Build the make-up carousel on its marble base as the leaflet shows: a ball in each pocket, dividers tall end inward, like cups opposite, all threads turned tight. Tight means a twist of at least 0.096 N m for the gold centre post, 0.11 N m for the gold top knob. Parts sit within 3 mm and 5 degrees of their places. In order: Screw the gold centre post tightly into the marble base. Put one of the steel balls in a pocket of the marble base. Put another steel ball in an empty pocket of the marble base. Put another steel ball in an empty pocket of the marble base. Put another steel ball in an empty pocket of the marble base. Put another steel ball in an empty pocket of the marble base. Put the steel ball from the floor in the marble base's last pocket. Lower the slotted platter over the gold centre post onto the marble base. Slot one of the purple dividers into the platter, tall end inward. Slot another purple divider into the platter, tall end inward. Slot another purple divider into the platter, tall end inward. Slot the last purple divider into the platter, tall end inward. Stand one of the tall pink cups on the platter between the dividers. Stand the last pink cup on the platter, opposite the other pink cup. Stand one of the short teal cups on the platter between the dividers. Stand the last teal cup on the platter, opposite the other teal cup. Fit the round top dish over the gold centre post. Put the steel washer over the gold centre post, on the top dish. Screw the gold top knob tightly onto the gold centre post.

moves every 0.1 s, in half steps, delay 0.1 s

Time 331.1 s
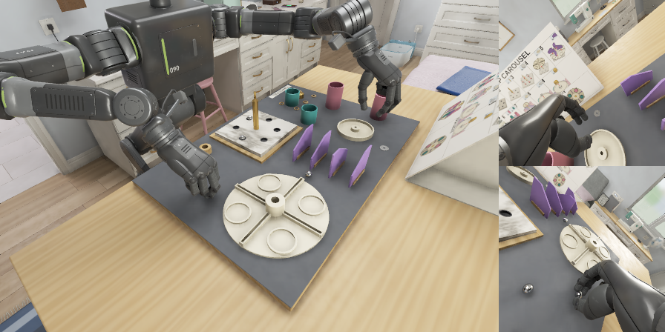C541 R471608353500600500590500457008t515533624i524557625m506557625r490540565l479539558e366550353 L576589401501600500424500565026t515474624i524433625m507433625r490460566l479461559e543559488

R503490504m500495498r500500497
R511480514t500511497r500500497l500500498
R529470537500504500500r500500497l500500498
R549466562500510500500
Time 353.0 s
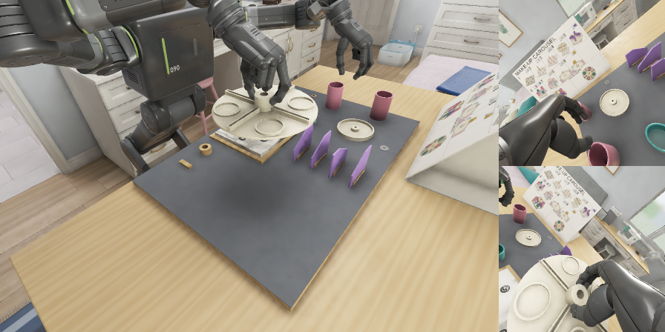C541 R507564370500600500591500458032t515521624i524569625m507568625r490543556l478542551e403530354 L569580441501600499424501565030t515475624i524431625m507431625r490460566l479461559e547558525

R509598400 L470486632
R508602408 L471486631
R508602412 L471486631
R506594429 L473486627501500503500
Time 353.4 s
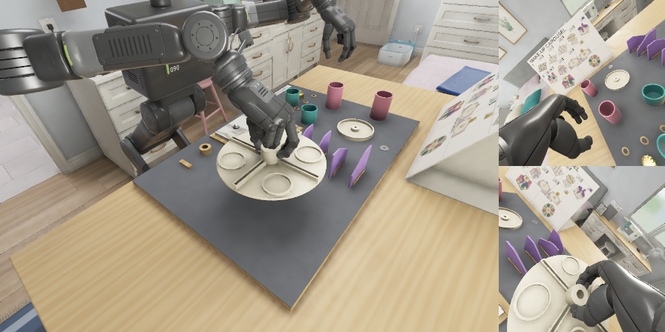C541 R509583350500600500591500458032t515521624i524569625m507568625r490543556l478542551e402541351 L565577467501600499424501565030t515475624i524431625m507431625r490460566l479461559e539557551

R504582446e549516504 L473486623
R503558470500498500500e546504507 L474488606
R502538487 L477492587
R500518496 L483498556
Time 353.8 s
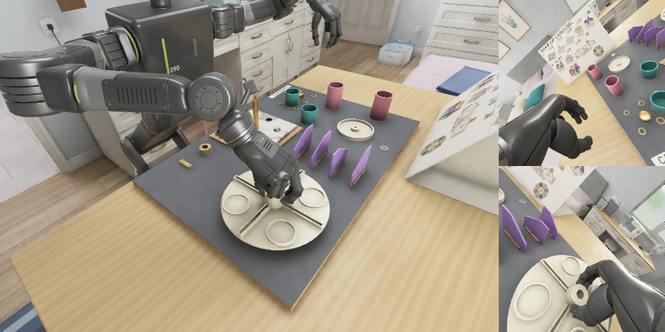C541 R510599338499600500591500458032t515521624i524569625m507568625r490543556l478542551e404548349 L560574492501600499423501564030t515475624i524431625m507431625r490460566l479461559e524557573

R499508497 L488502532
L494502513
L496502500
hold
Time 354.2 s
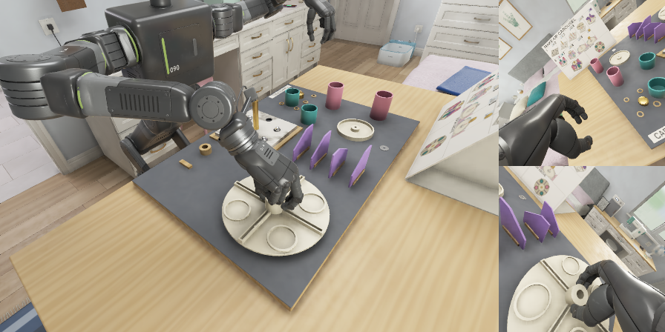C541 R510601338500600500591500458032t515521624i524569625m507568625r490543556l478542551e405549349 L559574501500600499423501564030t515475624i524431625m507431625r490460566l479461559e515557580

hold
hold
hold
hold
R499500502
